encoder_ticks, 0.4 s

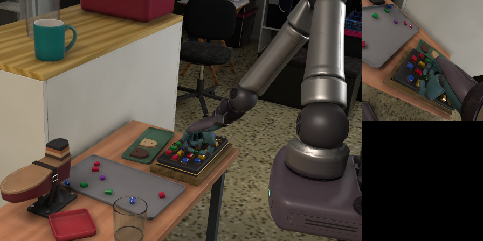R joints 85 42 40 130 3 -13 -47, 366 -239 829, 0 0 -100, 96 -27 0, 7, tips 18 32 104, 18 64 108, 6 44 74, -10 40 66, -21 40 59. Torso joints 665. Camera 209 1179 1584, 13 -90 -41, -98 -18 8
3012,2524,2499,3523,2086,1903,1510,7,18,32,104,18,64,108,6,44,74,-10,40,66,-21,40,59,665

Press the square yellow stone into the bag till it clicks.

2821,2474,2437,3507,2218,1874,1555,17,16,22,112,17,65,108,6,44,74,-10,40,66,-21,39,59,665
